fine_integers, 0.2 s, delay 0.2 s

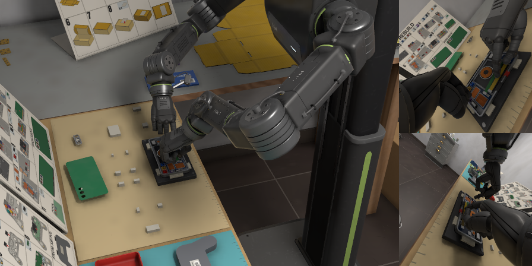R 416 -64 23, 3 14 -99, 18 97 14, 0, tips 28 66 80, 25 93 102, 5 34 54, -8 32 50, -18 32 46. L 438 61 47, 0 0 -100, -94 35 0, 0, tips 18 -37 67, 15 -39 104, 5 -37 63, -9 -33 56, -19 -32 50. Base. Camera 749 1248 1084, -24 -75 -61, -95 31 0
41598,-6414,2291,2921,31068,2207,0,2799,6594,7958,2452,9266,10208,451,3426,5407,-785,3173,4959,-1837,3193,4617,43837,6080,4669,-17865,25821,-2,0,1773,-3720,6728,1457,-3928,10432,509,-3663,6253,-869,-3345,5586,-1907,-3208,4991,0,0,0

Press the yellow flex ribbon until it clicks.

41504,-6245,2164,2923,31071,2212,0,2839,6633,7947,2446,9261,10212,449,3428,5398,-784,3176,4945,-1878,3139,4693,43836,6073,4667,-17862,25817,10,0,1774,-3738,6714,1467,-3998,10415,515,-3614,6256,-870,-3345,5577,-1905,-3209,4982,0,12,2
